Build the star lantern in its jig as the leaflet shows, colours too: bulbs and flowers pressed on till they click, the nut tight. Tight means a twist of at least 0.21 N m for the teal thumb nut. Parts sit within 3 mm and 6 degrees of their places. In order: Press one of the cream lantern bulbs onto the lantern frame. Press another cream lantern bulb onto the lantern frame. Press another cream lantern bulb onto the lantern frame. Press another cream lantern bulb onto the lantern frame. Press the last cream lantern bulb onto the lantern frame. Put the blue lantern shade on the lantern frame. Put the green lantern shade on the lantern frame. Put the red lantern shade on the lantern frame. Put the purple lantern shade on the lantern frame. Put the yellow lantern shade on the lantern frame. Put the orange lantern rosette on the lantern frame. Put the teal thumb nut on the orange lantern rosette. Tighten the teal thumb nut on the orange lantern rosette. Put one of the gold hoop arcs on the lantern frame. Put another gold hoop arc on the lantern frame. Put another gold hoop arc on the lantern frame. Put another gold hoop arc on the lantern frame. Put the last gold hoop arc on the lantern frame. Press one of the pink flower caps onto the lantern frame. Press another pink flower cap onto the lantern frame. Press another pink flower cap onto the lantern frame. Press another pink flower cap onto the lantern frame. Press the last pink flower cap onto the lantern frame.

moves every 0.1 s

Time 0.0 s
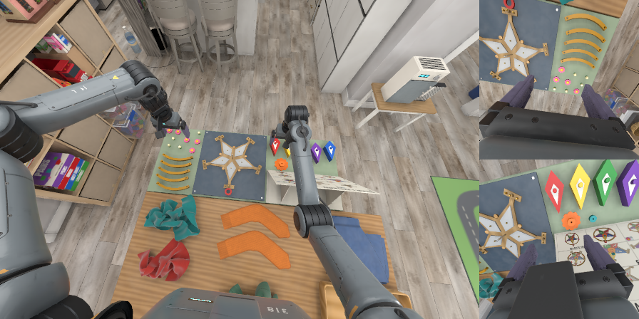C568 R552673347500600500600500491094e558630258 L431652345500600500400500509094e395557287 E506567

hold
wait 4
Re496497503
hold
Re497495506
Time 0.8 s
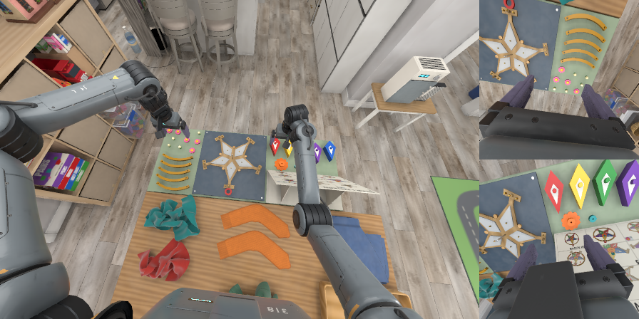C568 R552673347500600500600500491094e557630258 L431652345500600500400500509094e395557287 E506567

hold
R500496500e498494506
R500489500
R500481500499500500500
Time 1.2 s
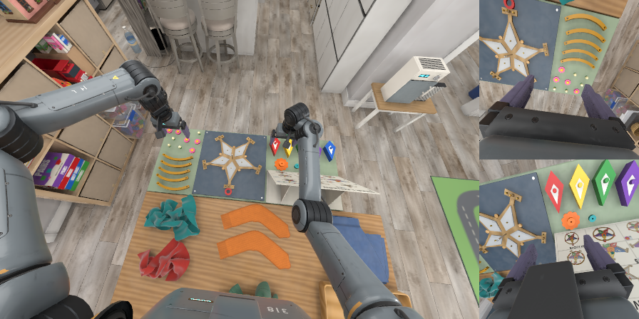C568 R552672347500600500600500491094e556627261 L431652345500600500400500509094e395557287 E506567

R500475499
R500470499
R500469500
R499474500
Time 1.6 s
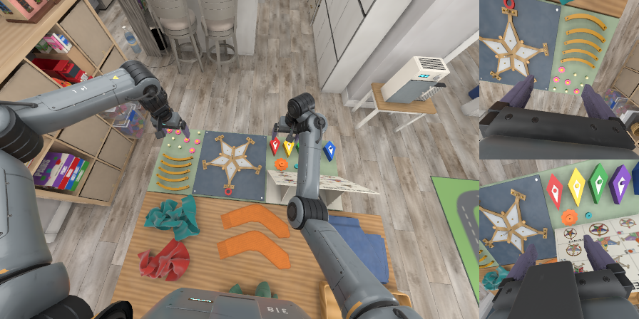C568 R552659347500600499600500491094e552625262 L431652345500600500400500509094e395557287 E506567

R500486500
R500495500
hold
hold
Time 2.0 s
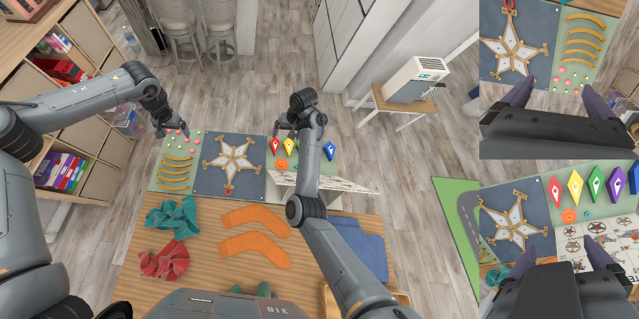C568 R552655347500600499600500491094e551624263 L431652345500600500400500509094e395557287 E506567

R499492501503500500500 L502492505502500499500
R499483504506501501500 L505484511504500499500
R499477507507502501500 L506477515505500498500
R500473509508502500500 L507475517505500498500
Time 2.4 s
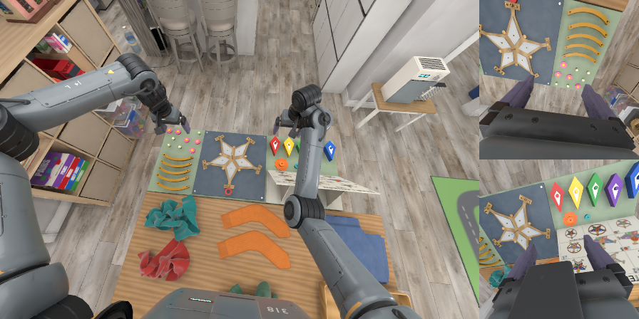C568 R552649348499600506599501490094e549624263 L433646349502600505400502509094e395555286 E506567

R499475510507500499500 L506477515505500498500
R499480509505500500500 L506481512504500498500
R500489505 L503490506
R500496501501500500500 L501497502
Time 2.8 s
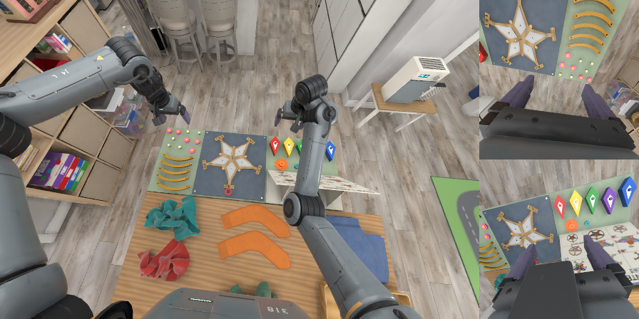C568 R552640352499599514599502489094e549622265 L435638354504599510400503509094e395552286 E506567

hold
hold
hold
B499501497
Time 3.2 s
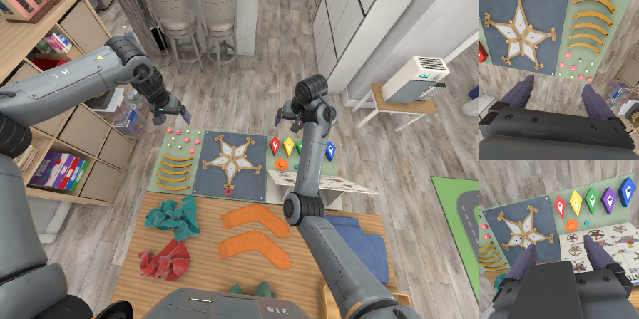C568 R552640352500599515599502489094e549623265 L435638355504599510400503509094e395552286 E506567

B497503491
B495505484
B493506477
B491508471
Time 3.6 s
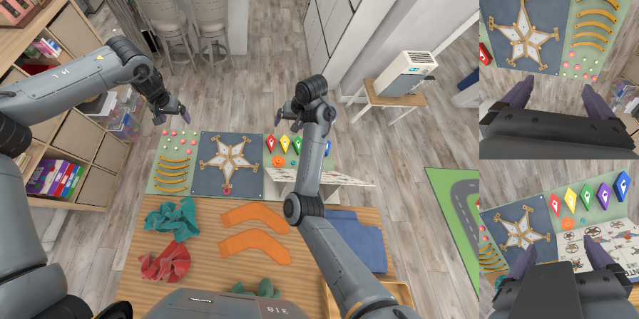C568 R551644348500599515599502487094e547626261 L435642353504599510401503511094e394556285 E506567

B489510465
B487513459
B485514454
B484516448
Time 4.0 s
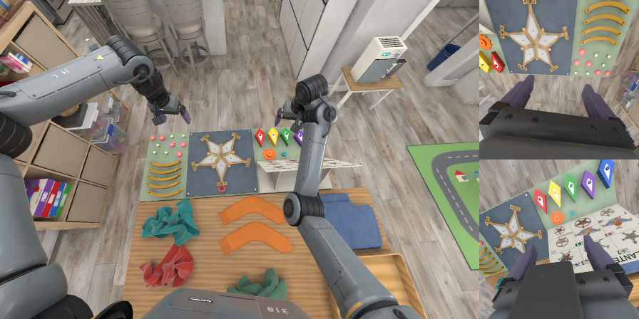C567 R552641346500599515599502485094e545624261 L436639354505599510401503513094e393553286 E506567

B482517443
B481519438
B480520434
B479521430
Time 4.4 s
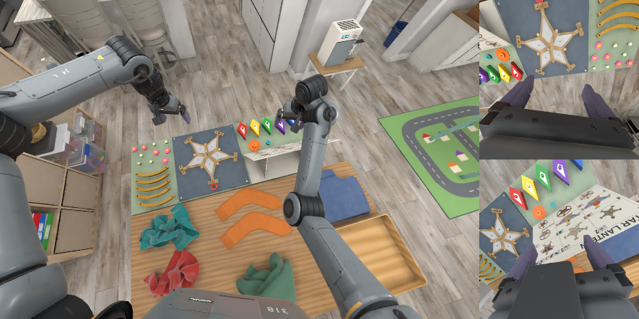C568 R555646342500599515599502486094e548629257 L439645349505599510401503513094e396558280 E506567

B478522427
B477524424
B476525421
B475525419
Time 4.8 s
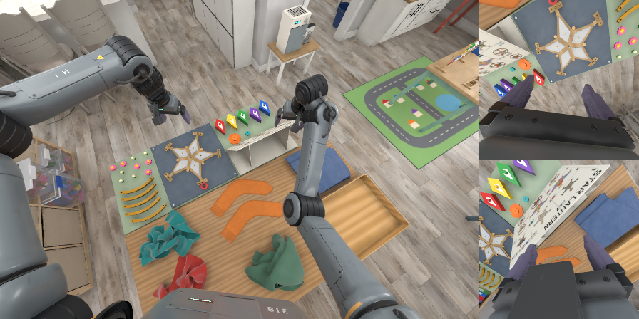C567 R553644353500599515599502488094e549627266 L436643357504599510401503510094e396556289 E506567

B475525418
B475526417
L499500500501500500500 B475526416
B475526416
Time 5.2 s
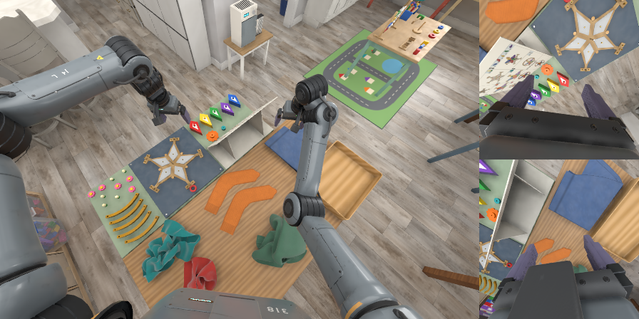C567 R556641343500599515599502485094e548624259 L439639351505599510401503513094e395553283 E506567

B475526417
B475525418
B475525419
B476524421
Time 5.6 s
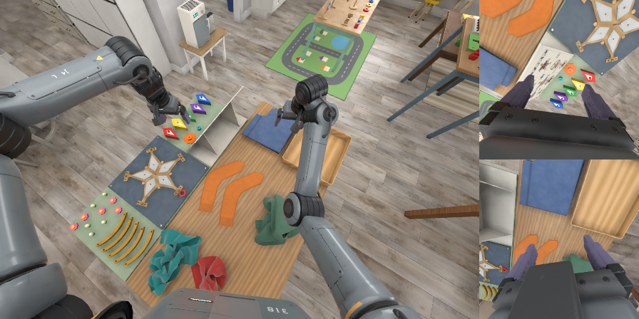C567 R559639344500599515599502485094e552622260 L443638352505599510401503513094e399551283 E506567

B477523425
B478523428
B479522431
B480520435
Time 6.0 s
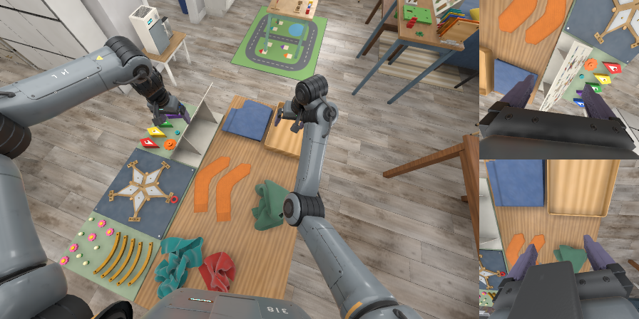C567 R553639348499599515599502489094e549621260 L436637351504599510401503510094e396551283 E506567

R500500501 B482518439
B483516444
B484515450
B486514455
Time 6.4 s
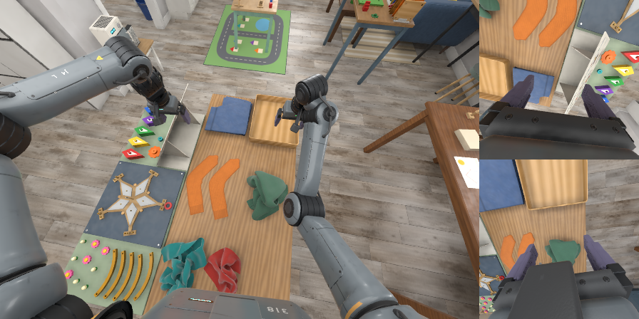C568 R551644344500599515599502486094e545627259 L435642351505599510401503512094e392556283 E506567

B488512460
B490510466
B491508472
B493506479
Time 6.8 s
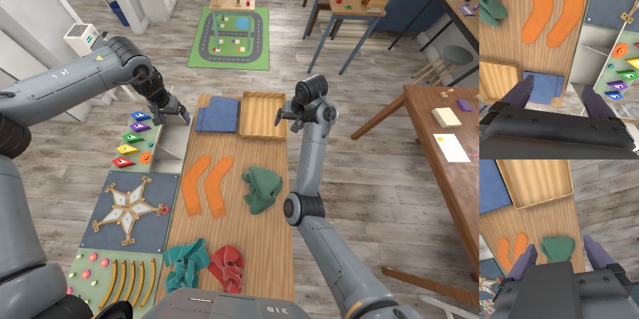C567 R552640347500599515599502486094e546623261 L435638354504599511401503512094e393552286 E506567

B495504486
B498502492
hold
hold
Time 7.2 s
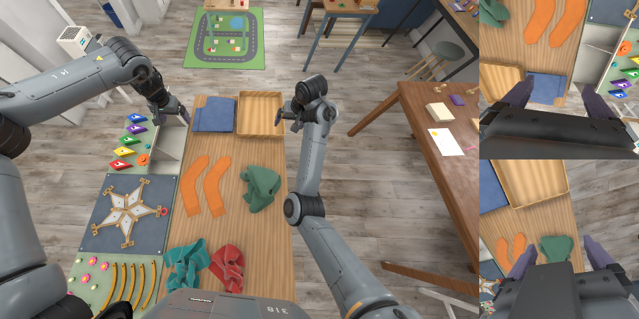C567 R547637350500599515599502488094e543619263 L431635354504599511401503510094e390548286 E506567

hold
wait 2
E505500
E523499
E551497
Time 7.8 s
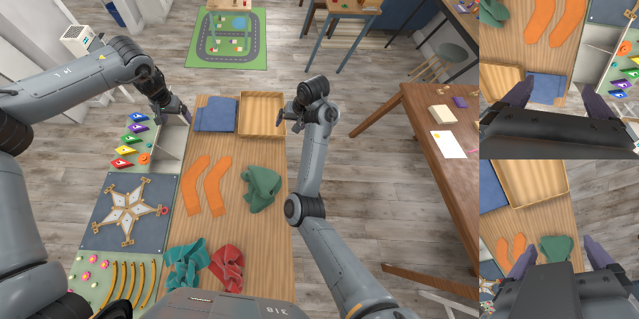C567 R549637349500599514599502487094e544619262 L432635355504599511401503511094e391549287 E507567

E584495
E613494
E636493
E650492
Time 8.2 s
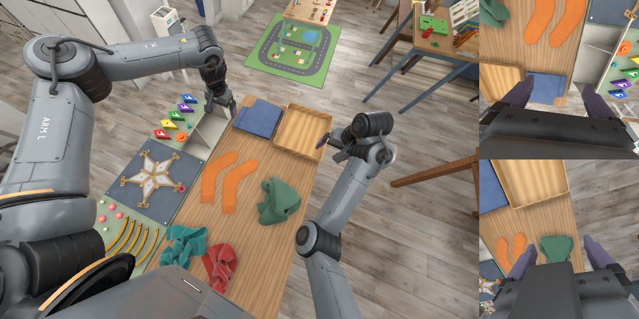C566 R587642323505599514588502452094e551624244 L480640370508599508411503546094e417554322 E528566

E655491
E649492
E634493
E610494
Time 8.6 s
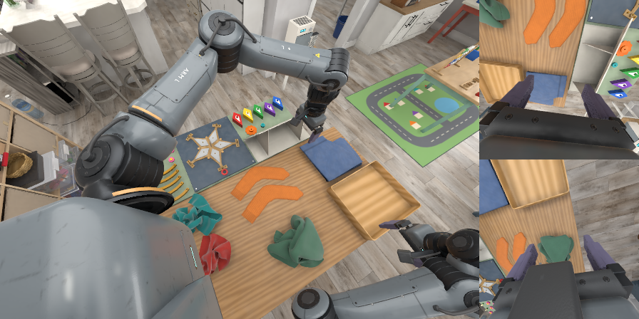C565 R625643243512599507539502408094e547625203 L571641347511599502460503591094e492555348 E570564

E580495
E546497
hold
hold
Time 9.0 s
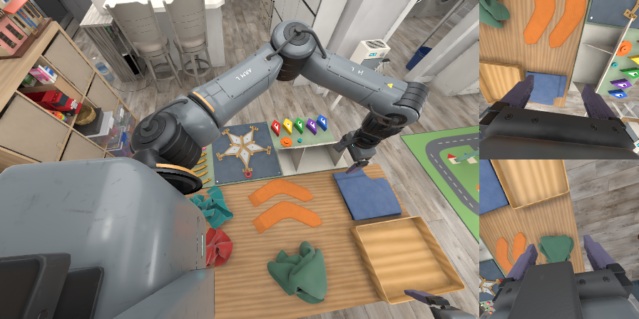C563 R621641205514599503507502400094e534623192 L603639321511599498491503600094e528552348 E585563

hold
hold
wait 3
L504498501500500499500
L512495503500500496500
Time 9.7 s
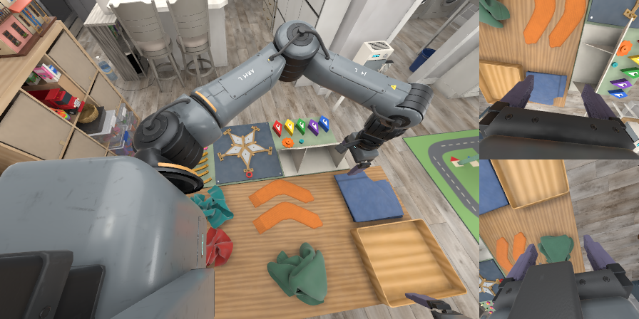C563 R619643202514599503504502400094e533625191 L605641318512599497494503600094e531555347 E586563

L523490506500500492500e499505502
L533485511501499488500e499509503
L542480518502498485500e499510503
L548473526502497482500e497510505
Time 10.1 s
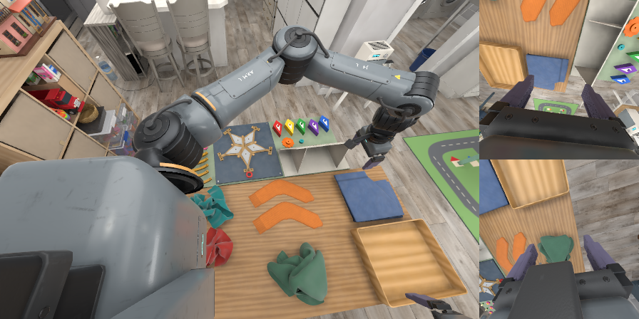C563 R619643202514599503504502400094e533625191 L619634322528596499493503600094e531557347 E586563

L549468537504494480500e495512507
L547465551506491480500e496512506
L541464565507487481500e496514506
L530466578508484483500e493516508
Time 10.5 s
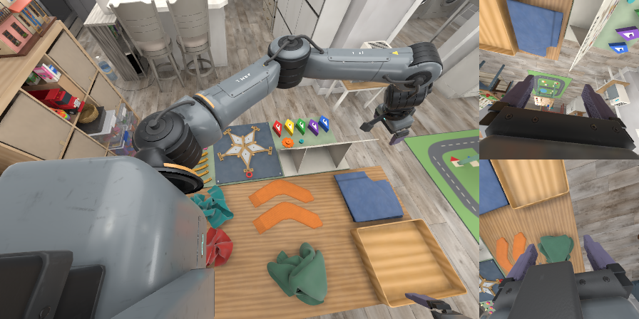C563 R619643202514599503504502400094e533626192 L639620344554584511481500598094e530563349 E586563

L516471590509481486500e493516510
L500479598509478490500e491515510
L483490602509475495500e492515510
L468500599508474499500e490516509
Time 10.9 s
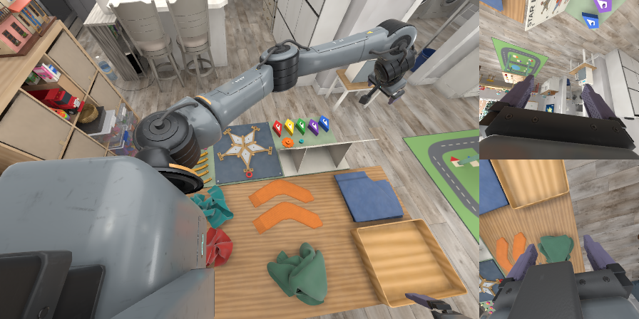C563 R619643202514599503504502400094e533625192 L640610385557572539450492586094e527569353 E586563

L457508591506475503500e491513509
L448517581503477506500e490513508
L444521568501479508500e491511507
L444523554500481510500e493509505
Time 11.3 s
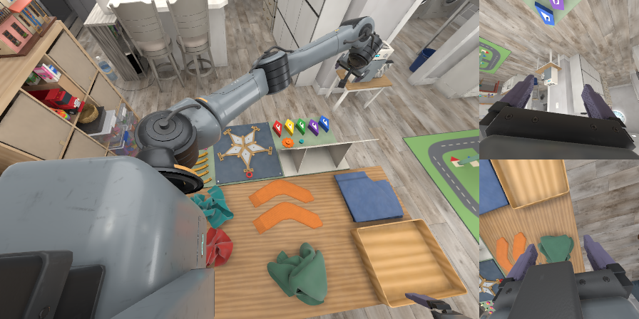C563 R619643202514599503504502400094e533625191 L620617420534574559425483564094e523574356 E586563

L449522541499484509500e493507505
L458520529499488508500e494506504
L469515519499491506500e496505502
L483509510499495504500e499504501
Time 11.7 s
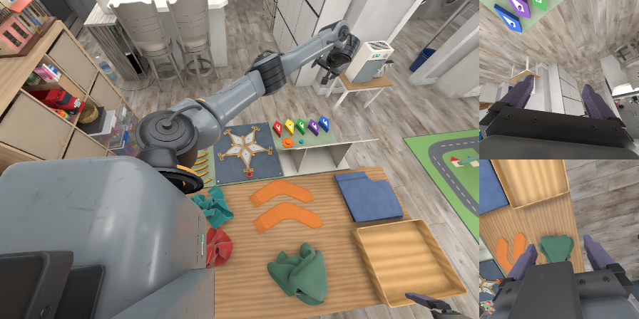C563 R619643202514599503504502400094e533625191 L601625434513578562417475549094e521577358 E586563

L493503504e499502500
Le500499500
hold
L500500500
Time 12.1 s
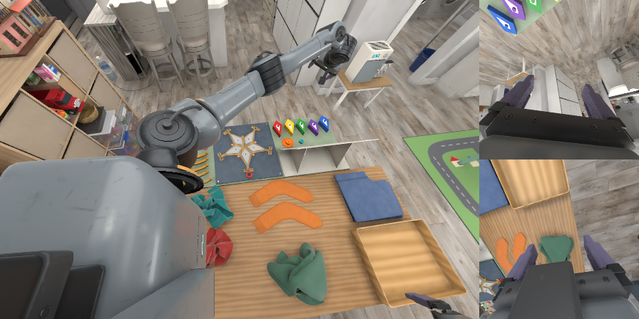C563 R619643202514599503504502400094e533625191 L599626435511578562416474548094e520577358 E586563

hold
L500500501500499500500
L498500504500498499500
L496500508501498498500
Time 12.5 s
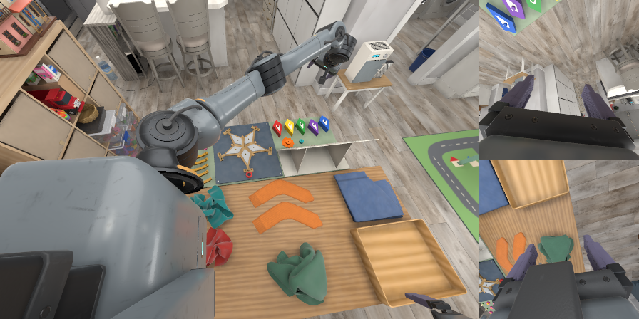C563 R619643202514599503504502400094e533625191 L599626437510578562415474546094e521577358 E586563

L493500512501497498500e494506503
L490500517501495498500e495506503
L486500521502493498500e495505503
L481499526503492497500e492505504
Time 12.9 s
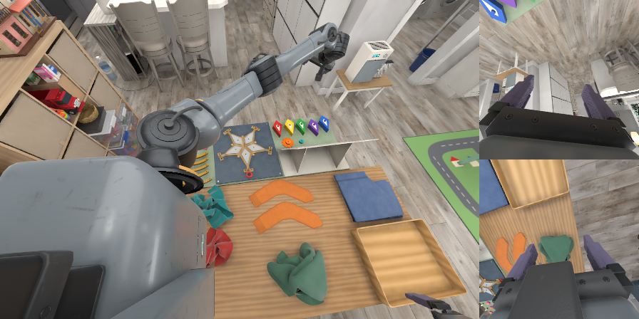C563 R619643202514599503504502400094e533625191 L595626443508576564411476540094e519579359 E586563

L476500529503490497500e491506506
L470500532503489497500e489509506
L463500534503487497500e488508507
L455500536503485497500e486508508
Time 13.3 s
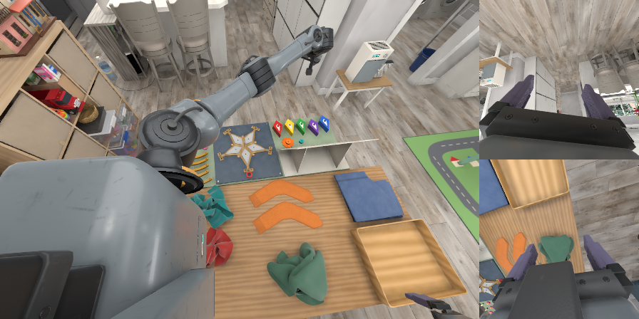C563 R619643202514599503504502400094e533625191 L579626459499573568404479520094e514582362 E586563

L448499535502483497500e487509508
L440500534501481497500e485509507
L435501531501480497500e484508507
L431500527500479495500e482506508
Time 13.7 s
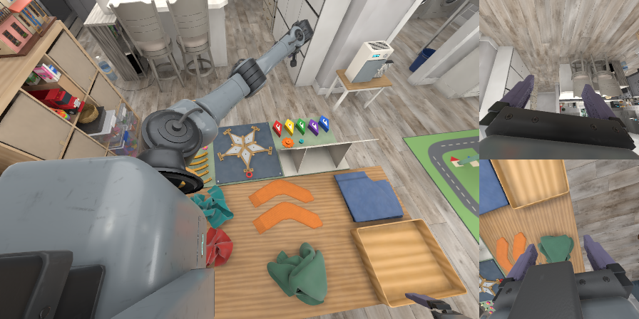C563 R619643202514599503504502400094e533625192 L552626474483573566402484492094e508585365 E586563

L429499523500477492500e482506508
L432498518500477489500e483505507
L442497513500478485500e485503506
L452494511501479481500e486501506
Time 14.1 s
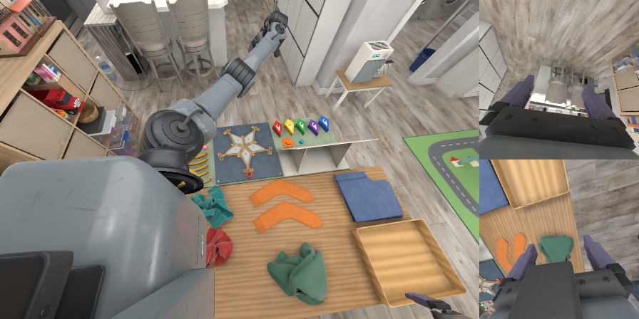C563 R619643202514599503504502400094e533625191 L527625481477577559407500463094e500587369 E586563

L460493510503480480500e488502506
L462493509503480479500e489500505
L462493508503479479500
L459494507503478480500
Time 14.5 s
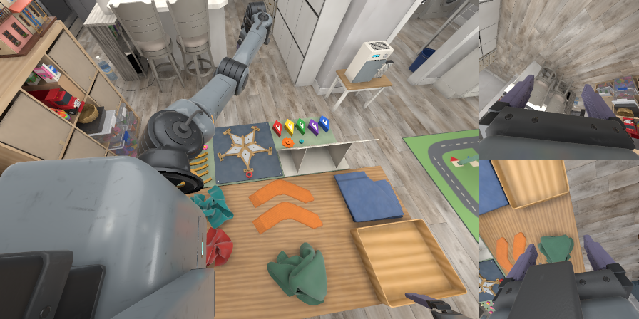C563 R619643202514599503504502400094e533625191 L508622486486582555432532434094e495587371 E586563

L458497504503478481500
L457501501502479482500e490501503
L457504498501479483500e492498503
L458507496500479484500
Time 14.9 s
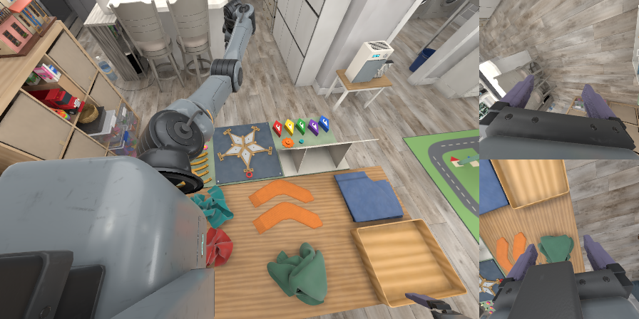C563 R619643202514599503504502400094e533625191 L491622486491584554463547420094e490587372 E586563

L461509493499480486500
L464511490498481487500
L469512489497483488500
L473513489497485489500e492496503
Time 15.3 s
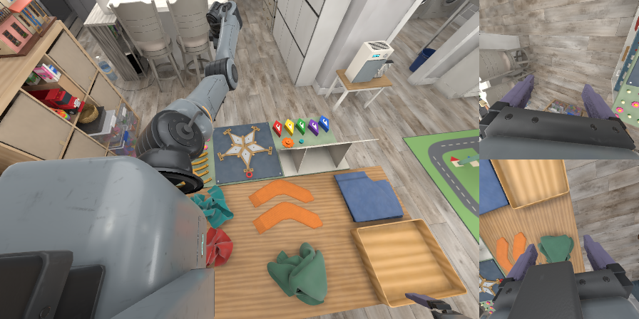C563 R619643202514599503504502400094e533625192 L473628482494587549501549413094e486588373 E586563

L477512489497486491500
L481511488497488492500
L484510489497490493500
L488509491497492494500
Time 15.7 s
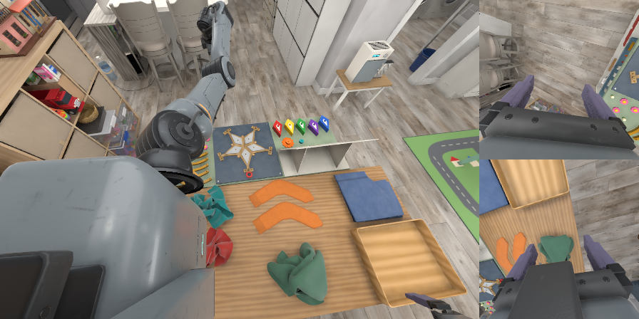C563 R619643202514599503504502400094e533625192 L466633477498590544522544413094e484588374 E586563

L491506494498494496500
L494504496499496498500
L497503497499498499500
hold
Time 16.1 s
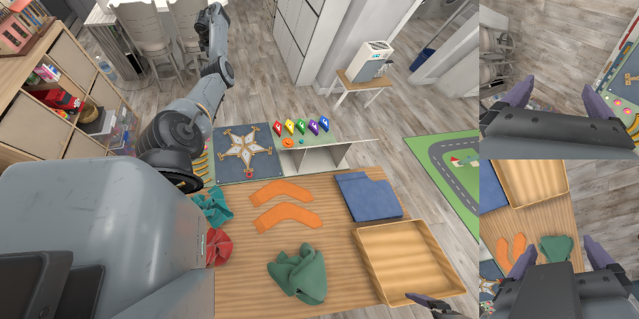C563 R619643202514599503504502400094e533625191 L463634475498590543528541413094e483589374 E586563

hold
hold
L499498501
L496493503502499500500e501495501
L490484505505497500500e503493501
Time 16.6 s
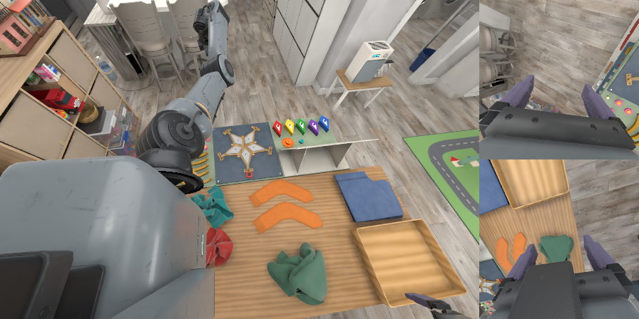C563 R619643202514599503504502400094e533625191 L462632476498590544529543414094e483587374 E586563

L483476506507495500500e503493501
L474469506508494500500e501491502
L464465504509492500500e502489502
L454464498509488501500e502486502
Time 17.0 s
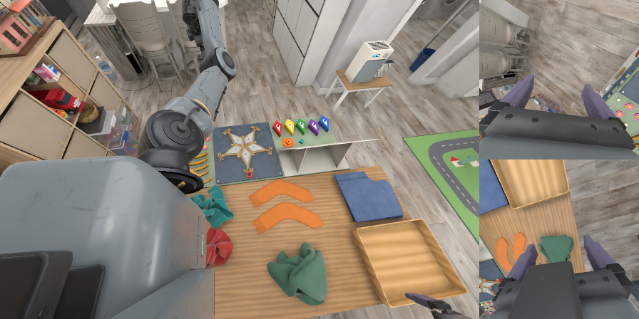C563 R619643202514599503504502400094e533625191 L449618478492583555538554425094e483583375 E586563

L445467489508485501500e501486502
L437474479506483500500e498483503
L432486466502482499500e496482503
L431499453498480497500e494483503
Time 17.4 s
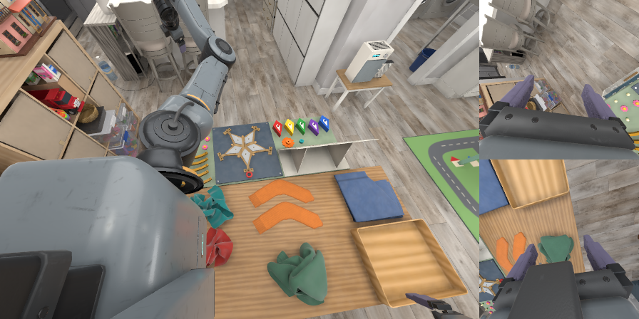C563 R619642202514599503504502400094e533625192 L421608467478580557556558440094e483576376 E586563

L436514441495479496500e494485502
L445528431491480494500e494486502
L458538423487482492500e493485502
L473546419484484489500e492488502
